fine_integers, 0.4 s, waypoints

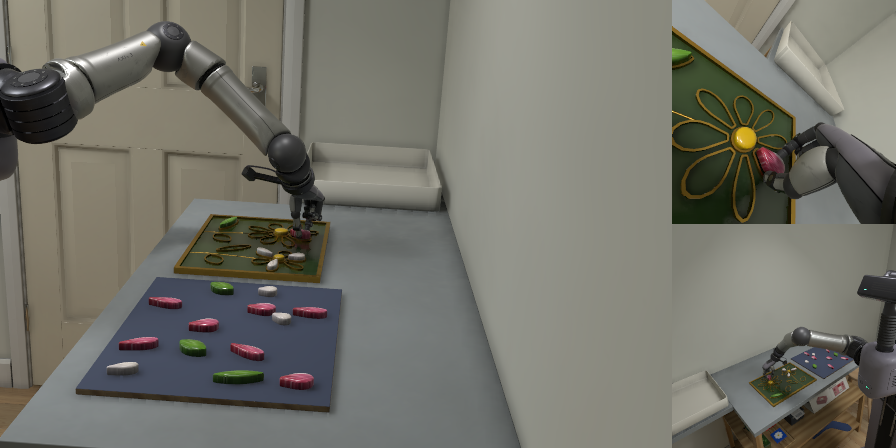R 473 -442 29, 0 0 -100, 100 -5 0, 11, tips 13 23 104, 13 57 105, 6 38 52, -8 36 47. Base. Camera -894 -1115 520, 87 38 -30, 42 -91 5
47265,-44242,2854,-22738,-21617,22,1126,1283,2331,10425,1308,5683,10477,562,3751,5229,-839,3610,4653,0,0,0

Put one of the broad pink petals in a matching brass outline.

47180,-44326,2413,-22917,-21409,19,0,1370,3338,10162,1450,4597,10180,559,3753,5220,-836,3567,4688,-2,2,4
